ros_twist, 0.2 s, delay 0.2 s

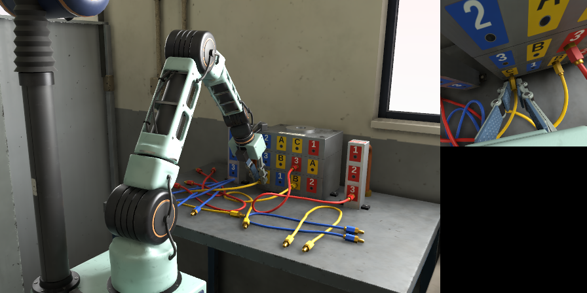R 667 90 56, 55 -1 -84, -1 -100 0, 16. Base. Camera -515 -555 474, 81 55 -23, 56 -83 0

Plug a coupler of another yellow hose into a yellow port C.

twist: {linear: {x: 0.029, y: 0.001, z: -0.003}, angular: {x: 0.00, y: 0.00, z: 0.00}}
gripper: {position: 0.000}
cmd_vel: {linear: {x: 0.000, y: 0.000}, angular: {z: 0.00}}
